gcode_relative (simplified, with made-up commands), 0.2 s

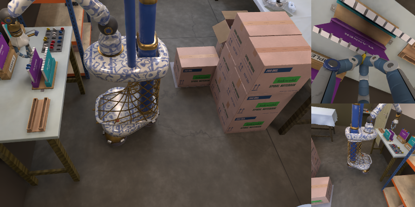R 519 81 948, -1 -1 -100, 1 100 -1, 0, tips 0 -9 145, 5 5 144, -6 5 144. Base. Camera -18 1177 1915, -12 -58 -80, -99 12 6

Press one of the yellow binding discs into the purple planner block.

G91 G1 X-0.3 Y19.9 Z-6.3 A-0.4 B-0.1 C0.3 S19.7
